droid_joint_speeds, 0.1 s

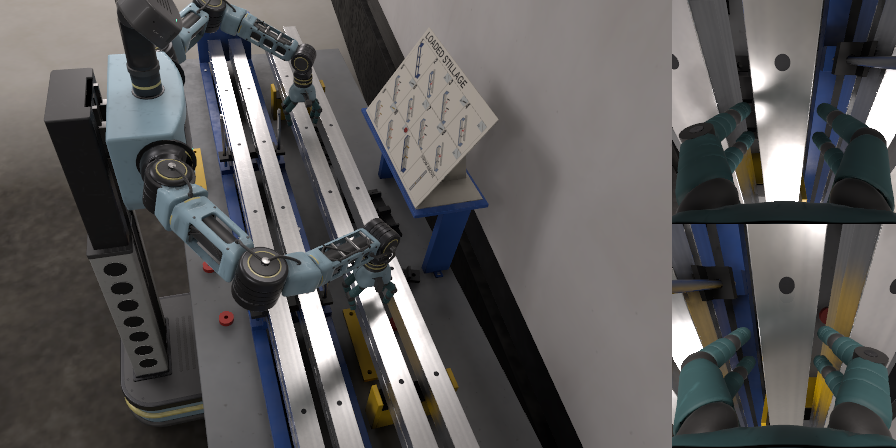R joints 76 64 -90 90 84 -78 26, 493 -362 164, 0 0 -100, 100 1 0, 69, tips 18 -42 131, 19 43 131, -19 43 131, -19 -42 131. L joints 99 63 -120 91 94 -68 27, 486 367 164, 0 0 -100, -100 -1 0, 68, tips 18 42 131, 19 -42 131, -19 -42 131, -19 42 131. Torso joints 738. Base. Camera 136 -1065 1265, 23 64 -74, 96 -25 8

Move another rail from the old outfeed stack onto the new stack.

[0.11, 0.05, 0.06, 0.07, 0.05, -0.17, 0.01, 0.39, 0.000, 0.000, 0.000, 0.000, 0.000, 0.000, 0.000, 0.000, 0.000, 0.000, 0.000, 0.000, 0.14, 0.06, 0.06, 0.07, 0.03, -0.18, 0.00, 0.40, 0.000, 0.000, 0.000, 0.000, 0.000, 0.000, 0.000, 0.000, 0.000, 0.000, 0.000, 0.000, 0.001, 0.000, 0.000, 0.00]
